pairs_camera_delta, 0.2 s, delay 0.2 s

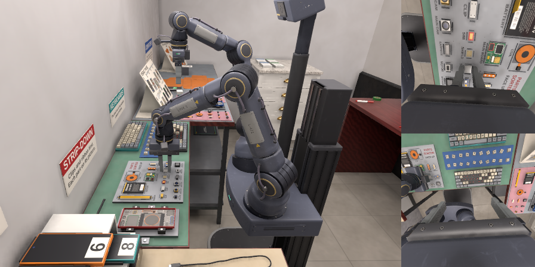R -92 -240 1119, -3 90 44, -4 -44 90, 110. L -139 136 1034, -3 90 44, -100 -1 -4, 20. Base. Camera 604, 3 -90 -44

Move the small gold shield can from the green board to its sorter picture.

R: position x=+0 y=+0 z=+0 rotation rx=+0.0 ry=+0.0 rz=+0.1 | L: position x=+0 y=-8 z=-4 rotation rx=+0.0 ry=+0.7 rz=+0.3 | base forward=+0 left=+0 turn_left=+0.0
